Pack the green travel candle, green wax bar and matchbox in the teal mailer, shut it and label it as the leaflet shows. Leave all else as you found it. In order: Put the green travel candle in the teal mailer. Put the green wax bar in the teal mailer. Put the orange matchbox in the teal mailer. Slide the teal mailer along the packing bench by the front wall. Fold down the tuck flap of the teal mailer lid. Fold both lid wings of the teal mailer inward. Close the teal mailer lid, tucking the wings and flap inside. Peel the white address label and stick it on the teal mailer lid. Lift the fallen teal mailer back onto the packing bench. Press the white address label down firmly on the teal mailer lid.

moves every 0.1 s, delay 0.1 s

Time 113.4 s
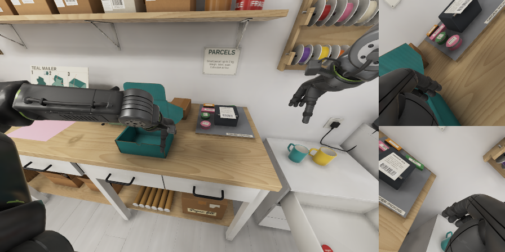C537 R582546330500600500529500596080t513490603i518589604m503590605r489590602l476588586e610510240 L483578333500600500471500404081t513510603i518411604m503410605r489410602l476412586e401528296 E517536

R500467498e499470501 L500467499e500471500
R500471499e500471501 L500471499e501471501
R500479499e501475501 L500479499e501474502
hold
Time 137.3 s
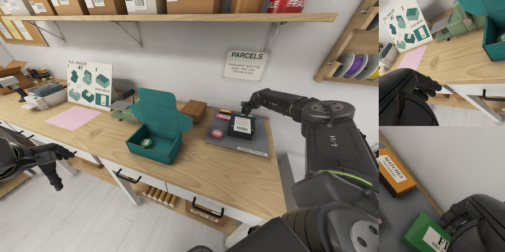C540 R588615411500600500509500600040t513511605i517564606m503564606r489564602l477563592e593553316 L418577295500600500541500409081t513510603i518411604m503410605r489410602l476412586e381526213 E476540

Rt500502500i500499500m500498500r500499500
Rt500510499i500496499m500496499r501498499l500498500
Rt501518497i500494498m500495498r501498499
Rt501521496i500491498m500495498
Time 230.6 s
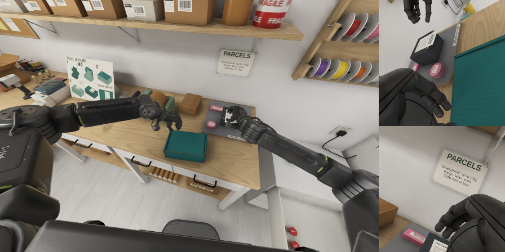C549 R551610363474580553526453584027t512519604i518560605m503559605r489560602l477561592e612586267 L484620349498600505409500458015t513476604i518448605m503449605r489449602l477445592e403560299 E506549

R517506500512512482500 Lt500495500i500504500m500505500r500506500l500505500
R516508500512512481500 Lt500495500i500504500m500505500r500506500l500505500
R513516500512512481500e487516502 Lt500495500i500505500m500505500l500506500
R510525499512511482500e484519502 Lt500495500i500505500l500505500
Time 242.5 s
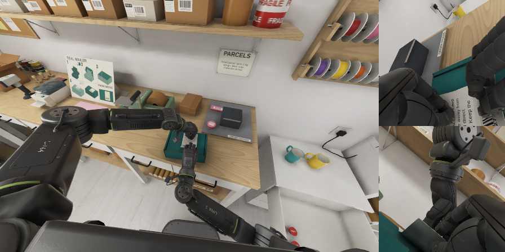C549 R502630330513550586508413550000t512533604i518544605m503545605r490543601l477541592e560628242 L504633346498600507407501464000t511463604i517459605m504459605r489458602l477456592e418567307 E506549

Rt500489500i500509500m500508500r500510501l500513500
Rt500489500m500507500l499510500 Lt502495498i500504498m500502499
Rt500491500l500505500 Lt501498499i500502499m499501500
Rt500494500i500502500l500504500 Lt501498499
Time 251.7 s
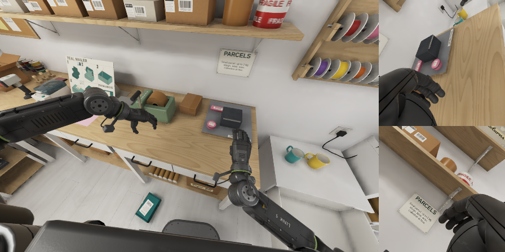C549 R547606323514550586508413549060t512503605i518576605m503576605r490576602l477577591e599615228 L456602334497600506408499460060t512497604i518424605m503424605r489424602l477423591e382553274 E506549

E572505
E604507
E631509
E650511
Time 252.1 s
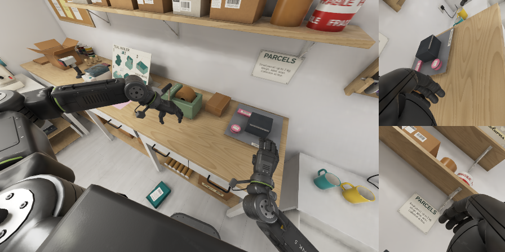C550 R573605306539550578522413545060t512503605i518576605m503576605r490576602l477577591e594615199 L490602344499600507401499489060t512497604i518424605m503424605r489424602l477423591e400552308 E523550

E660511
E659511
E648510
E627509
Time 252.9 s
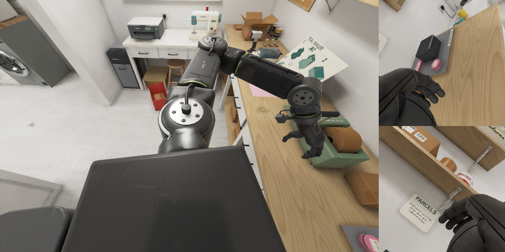C554 R603604208586550505550413503060t512503605i518576605m503576605r490576602l477577591e521613136 L594600299505600505441499581060t512497604i518424605m503424605r489424602l477423591e519551358 E583554

hold
L499499499
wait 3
B497503498
B491509494
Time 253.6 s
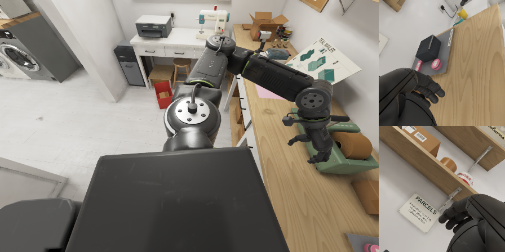C554 R602604203587550501550413500060t512503605i518576605m503576605r490576602l477577591e517613135 L597600294506600504445499584060t512497604i518424605m503424605r489424602l477423591e525551357 E586554

B484518489
B476527485
B469535480
B463541476
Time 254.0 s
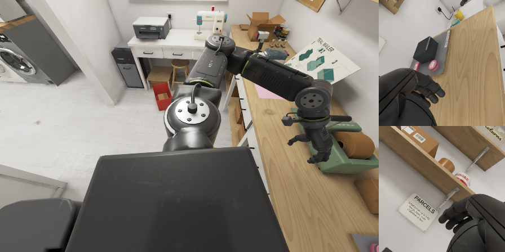C554 R601604203587550502550413500060t512503605i518576605m503576605r490576602l477577591e515613137 L597600295505600505445499584060t512497604i518424605m503424605r489424602l477423591e523551359 E586554

B459546473
B456549472
B454551471
B454551470
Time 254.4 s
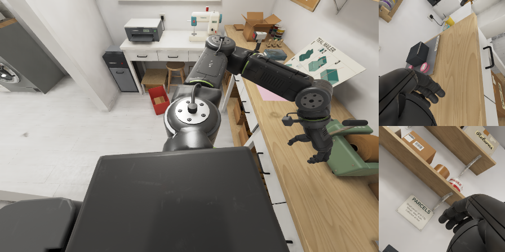C554 R602604203587550501550413500060t512503605i518576605m503576605r490576602l477577591e517613136 L597600294506600504445499584060t512497604i518424605m503424605r489424602l477423591e525551358 E586554

B456550471
B459546473
B463541476
B469534480
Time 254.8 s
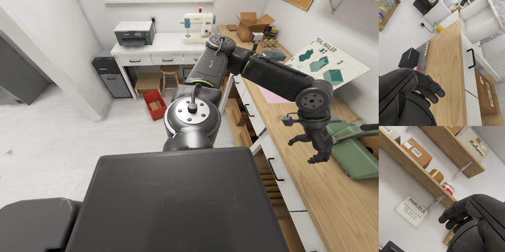C554 R602604203587550501550413501060t512503605i518576605m503576605r490576602l477577591e518613135 L598600294506600504445500584060t512497604i518424605m503424605r489424602l477423591e526551357 E586554

B476527485
B483519489
B491510494
B496505498
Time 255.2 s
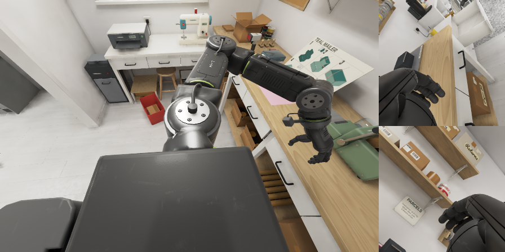C555 R602603203587550501550413501060t512503605i518576605m503576605r490576602l477577591e518613134 L598600294506600504445500584060t512497604i518424605m503424605r489424602l477423591e527551356 E586554

B497509498
B495518496
B493529493
B490538492
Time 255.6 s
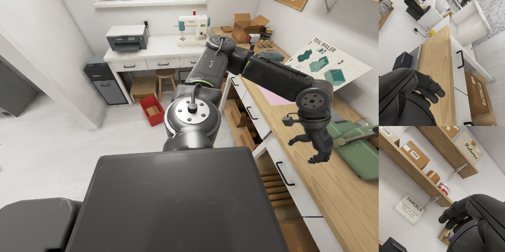C554 R602604203586550501550414500060t512503605i518576605m503576605r490576602l477577591e516613138 L597600295505600505445499584060t512497604i518424605m503424605r489424602l477423591e524551360 E586554

B488546490
B486552488
B485557487
B484561486
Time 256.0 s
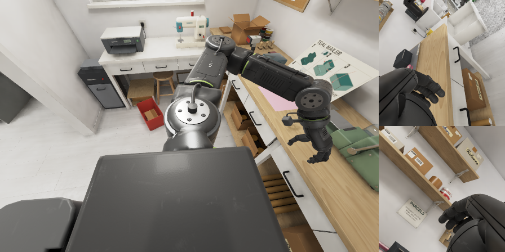C554 R602604203587550501550413500060t512503605i518576605m503576605r490576602l477577591e517613135 L597600294506600504445499584060t512497604i518424605m503424605r489424602l477423591e525551357 E586554

B483564486
B482565485
B483564485
B484562486
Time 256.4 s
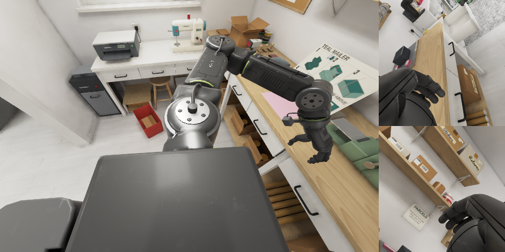C554 R602604203587550501550413500060t512503605i518576605m503576605r490576602l477577591e517613135 L597600294505600504445499584060t512497604i518424605m503424605r489424602l477423591e525551357 E586554

B485559487
B485553488
B487547489
B489539491
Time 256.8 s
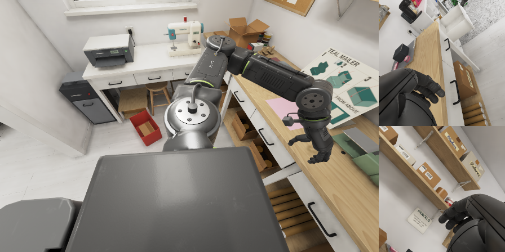C555 R602604203587550501550413501060t512503605i518576605m503576605r490576602l477577591e517613135 L598600294505600504445500584060t512497604i518424605m503424605r489424602l477423591e525551356 E586554

B492531493
B494521495
B497512497
hold
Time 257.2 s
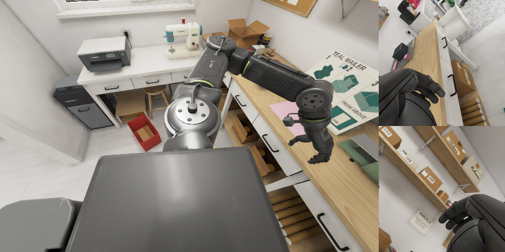C555 R602604202587550501550413501060t512503605i518576605m503576605r490576602l477577591e517613135 L598600294506600504445500584060t512497604i518424605m503424605r489424602l477423591e526551357 E586554

hold
hold
hold
hold
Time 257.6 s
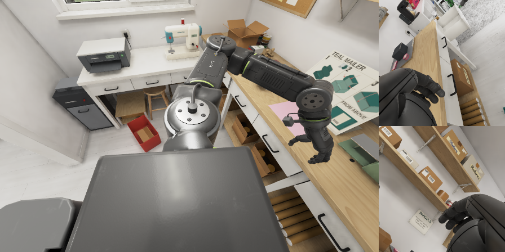C554 R602604203587550501550413500060t512503605i518576605m503576605r490576602l477577591e517613136 L597600294505600504445499584060t512497604i518424605m503424605r489424602l477423591e525551358 E586554

hold
hold
hold
E498500
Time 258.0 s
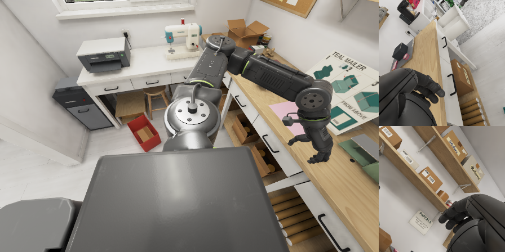C554 R602604203587550501550413500060t512503605i518576605m503576605r490576602l477577591e517613135 L597600294506600504445500584060t512497604i518424605m503424605r489424602l477423591e525551357 E586554

E486500
E462500
E431500
E399500
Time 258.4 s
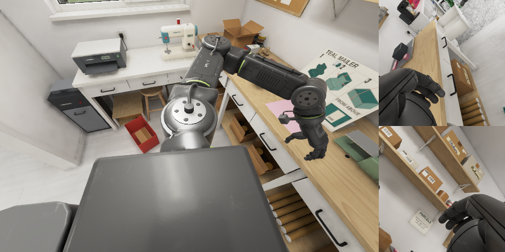C554 R603604206587550504550413502060t512503605i518576605m503576605r490576602l477577591e519613136 L596600297505600504443499582060t512497604i518424605m503424605r489424602l477423591e522551358 E584554

E372500
E351500
E339500
E336500
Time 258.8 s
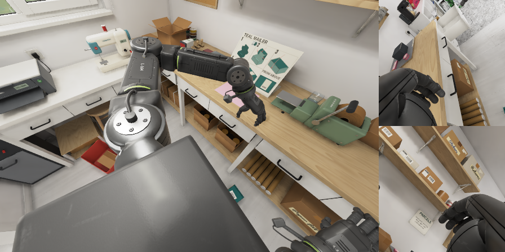C554 R602604257574550545543413526060t512503605i518576605m503576605r490576602l477577591e563613156 L553600334503600506410499545060t512497604i518424605m503424605r489424602l477423591e458551352 E556554

E344500
E360500
E384500
E414500
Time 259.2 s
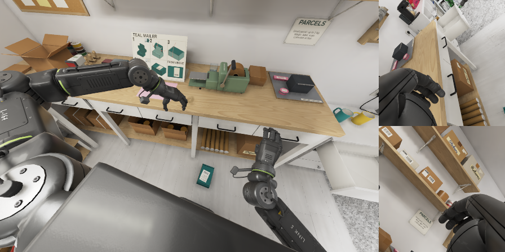C554 R565604314531550581518413547060t512503605i518576605m503576605r490576602l477577591e597613210 L478600343498600507402499480060t512497604i518424605m503424605r489424602l477423591e393551299 E517554

E449500
hold
hold
hold
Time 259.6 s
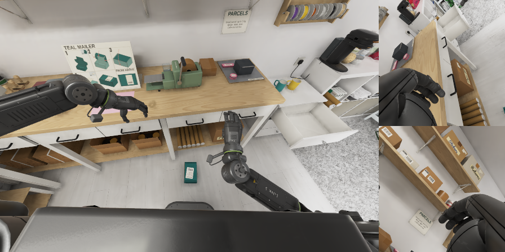C554 R539604328507550586504413550060t512503605i518576605m503576605r490576602l477577591e599613237 L448600332496600506412499453060t512497604i518424605m503424605r489424602l477423591e378551265 E501554

hold
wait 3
R501501499 L501501499
R501504499e500505500 L501504499e500505500
R501508499e500509500 L501508499e500509500
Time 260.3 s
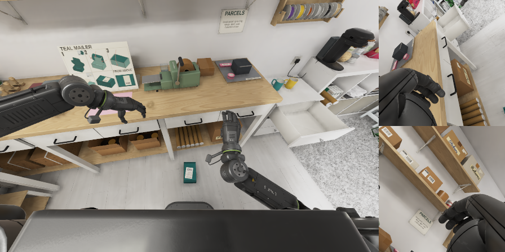C554 R537604328505550586503413550060t512503605i518576605m503576605r490576602l477577591e599613239 L446600331496600506413499451060t512497604i518424605m503424605r489424602l477423591e378551263 E500554

R500513499e500515501 L500512499e500514500
R500517499e500518501 L500517499e500518500
R500521499e500523501 L500521499e500522500
R501525499e500526500 L501526499e500526500
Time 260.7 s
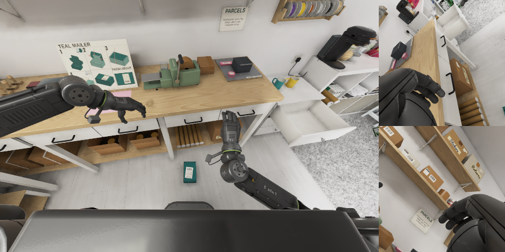C554 R537604329505550586503413550060t512503605i518576605m503576605r490576602l477577591e599613239 L446600331496600506413499451060t512497604i518424605m503424605r489424602l477423591e378550263 E500554

R501530499e500528499 L501529499e500529501
R501534499e500529498 L501533499e500530501
R500533499e499529499 L501532499e500530501
R500532499e499529499 L500531499e500529501
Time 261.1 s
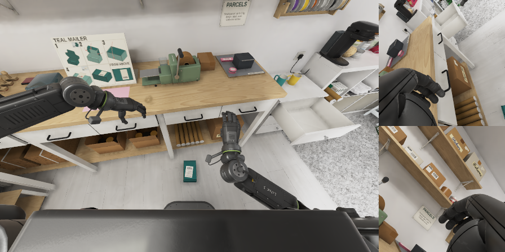C554 R537605329505550587503413550060t512503605i518576605m503576605r490576602l477577591e599612239 L446601331496600506413499451060t512497604i518424605m503424605r489424602l477423591e378550263 E500554

R500529499e500528500 L500529499e500529500
R501528499e500528500 L500528499e500528500
R501528499e500528500 L501528499e500528500
R501527499e500528500 L501527499e500528501
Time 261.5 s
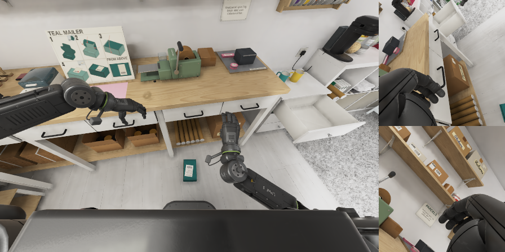C554 R537606329505550587503413550060t512503605i518576605m503576605r490576602l477577591e598613238 L446602331496600506413499451060t512497604i518424605m503424605r489424602l477423591e378551263 E500554

R501528499e500528500 L501527499e500528501
R500527499e500528501 L501526499e500528500
R500526499e500528501 L501526499e500528500
R500527499e500528500 L501528499e500528500
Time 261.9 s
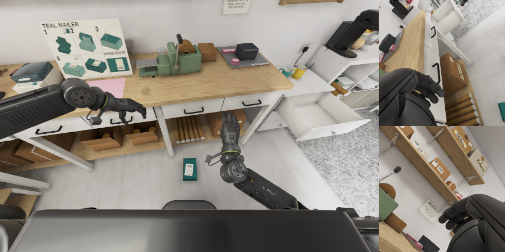C554 R537606329505550586503413550060t512503605i518576605m503576605r490576602l477577591e598612238 L446602331496600506413499451060t512497604i518424605m503424605r489424602l477423591e378550263 E500554

R501527499e500528500 L501528499e500528500
R501528499e500528500 L500528499e500528500
R501527499e500528500 L500527499e500528500
R500527499e500528501 L500526499e500528500
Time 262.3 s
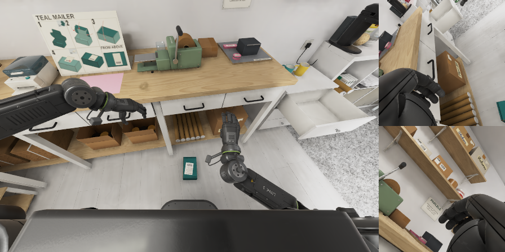C554 R537606329505550586503413550060t512503605i518576605m503576605r490576602l477577591e598612238 L446602331496600506413499451060t512497604i518424605m503424605r489424602l477423591e378550263 E500554

R500527499e500528501 L501526499e500528500
R500527499e500528501 L501526499e500528500
R501527499e500528500 L501527499e500528500
R501527499e500528500 L501527499e500528500
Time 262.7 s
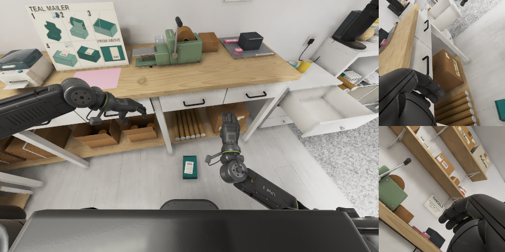C554 R537605329505550587503413550060t512503605i518576605m503576605r490576602l477577591e598613238 L446602331496600506413499451060t512497604i518424605m503424605r489424602l477423591e378551263 E500554

R501527499e500528500 L500527499e500528500
R500527499e500528501 L500527499e500527500
R500528499e500528500 L500528499e500528500
R500528499e500528500 L501528499e500528501
